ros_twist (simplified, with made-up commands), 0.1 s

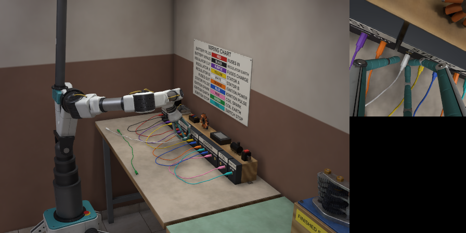R 668 -268 53, 42 -8 -90, -19 -98 0, 16, tips 0 -27 199, 7 4 200, -7 4 199. Base. Camera -430 -2183 997, 44 83 -34, 88 -47 0

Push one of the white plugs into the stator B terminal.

twist: {linear: {x: -0.043, y: 0.017, z: -0.010}, angular: {x: 0.06, y: 0.48, z: -0.52}}
gripper: {position: 0.012}
thumb: {thumb_x: 0.000, thumb_y: 0.034, thumb_z: 0.009}
index: {index_x: -0.027, index_y: -0.012, index_z: 0.008}
middle: {middle_x: 0.021, middle_y: -0.010, middle_z: 0.000}
cmd_vel: {linear: {x: 0.000, y: 0.000}, angular: {z: 0.00}}
